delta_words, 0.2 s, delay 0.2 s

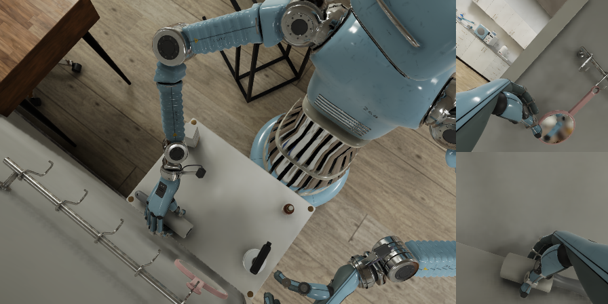R -161 1209 66, 36 89 -29, -58 -2 -81, 51, tips 16 55 128, 25 123 127, 6 123 127, -11 121 122, -27 125 106. L 96 804 -86, -88 13 46, 47 4 88, 28, tips 16 -67 127, 25 -111 127, 7 -111 127, -11 -112 122, -27 -115 106. Camera 1994, 0 97 23, 100 0 0

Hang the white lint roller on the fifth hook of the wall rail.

R up 2 tipaway 0 close 21t500517499i499488499m500494499r500496500l500495500 L right 0 tipaway 0t500500500i500500500m500499500r500501500l500500500
